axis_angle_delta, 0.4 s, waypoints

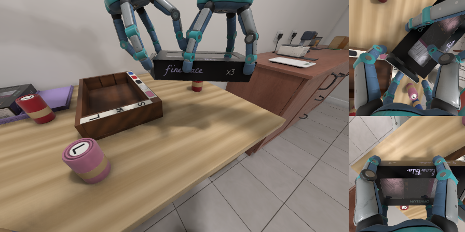R 423 -62 158, -2 3 -100, 71 71 1, 126, tips 0 -72 122, 72 0 123, 0 73 122, -73 0 122. L 423 56 168, 0 -33 -95, -1 -95 33, 66, tips 0 60 123, 59 0 122, 0 -19 122, -60 0 123. Base. Camera 163 3 216, 78 3 -62, 4 -100 0

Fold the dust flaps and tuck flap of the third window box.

right position: 0.0 0.0 0.0; gripper: 11.7; thumb: -0.1 1.5 0.4; index: -1.9 0.2 0.5; middle: -0.6 -2.5 0.6; ring: 1.8 0.2 0.5
left position: 0.0 0.0 0.0; gripper: 6.8; thumb: 0.0 0.0 0.0; index: 0.3 0.0 0.1; middle: 0.0 -0.2 0.0; ring: -0.3 0.0 0.0
